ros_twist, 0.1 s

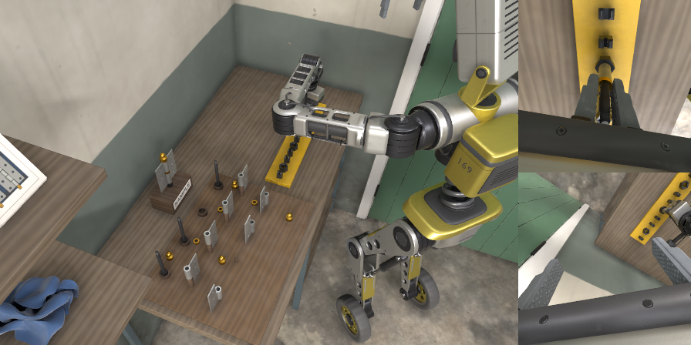R 403 -5 477, 0 0 -100, 0 100 0, 110. L 483 236 92, 0 0 -100, -84 -54 0, 17. Base. Camera -488 846 1082, 59 -26 -76, -40 -92 0

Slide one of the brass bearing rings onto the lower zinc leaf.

right_twist: {linear: {x: 0.000, y: 0.000, z: 0.000}, angular: {x: 0.00, y: 0.00, z: 0.00}}
right_gripper: {position: 0.110}
left_twist: {linear: {x: 0.000, y: 0.000, z: 0.000}, angular: {x: 0.00, y: -0.01, z: 0.04}}
left_gripper: {position: 0.034}
cmd_vel: {linear: {x: 0.000, y: 0.000}, angular: {z: 0.00}}
